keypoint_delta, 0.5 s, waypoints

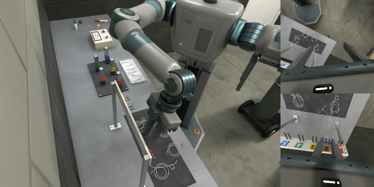R 58 611 363, -27 96 -11, 38 0 -93, 29. L 407 428 417, 0 100 0, 84 0 -54, 128. Camera 921, 4 72 69, 100 -5 0

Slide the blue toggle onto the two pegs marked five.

R528498512502500495498500505 L500500500500499500500500500
